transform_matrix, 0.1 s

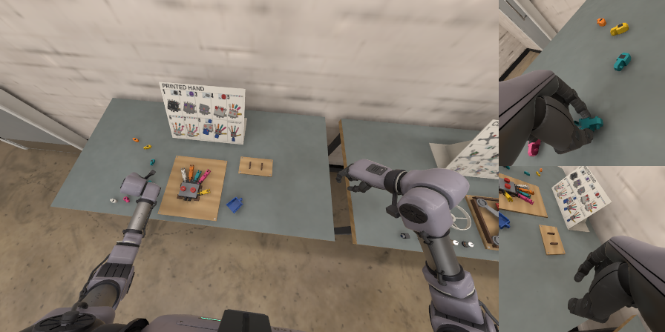R 420 -302 299, 0 0 -100, 71 70 0, 13, tips 15 27 124, 22 66 125, 5 44 74, -11 40 66, -27 38 59. L 410 566 18, 0 0 -100, -44 -90 0, 4, tips 13 -33 124, 21 -59 125, 5 -43 71, -11 -40 63, -27 -38 56. Base. Camera 218 6 843, 39 4 -92, 11 -99 0
right matrix: -0.704 0.710 -0.002 0.420 0.710 0.704 -0.003 -0.302 -0.001 -0.004 -1.000 0.299; gripper: 0.013; thumb: 0.015 0.027 0.124; index: 0.022 0.066 0.125; middle: 0.005 0.044 0.074; ring: -0.011 0.040 0.066; little: -0.027 0.038 0.059
left matrix: 0.898 -0.440 0.001 0.410 -0.440 -0.898 -0.003 0.566 0.003 0.002 -1.000 0.018; gripper: 0.004; thumb: 0.013 -0.033 0.124; index: 0.021 -0.059 0.125; middle: 0.005 -0.043 0.071; ring: -0.011 -0.040 0.063; little: -0.027 -0.038 0.056
base: 0.000 0.000 0.000

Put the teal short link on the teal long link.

right gripper: 0.014; little: -0.027 0.037 0.059
left matrix: 0.886 -0.463 0.001 0.411 -0.463 -0.886 -0.003 0.564 0.003 0.002 -1.000 0.040; gripper: 0.000; thumb: 0.016 -0.047 0.120; index: 0.020 -0.044 0.120; middle: 0.005 -0.043 0.069; ring: -0.011 -0.040 0.061; little: -0.027 -0.038 0.055
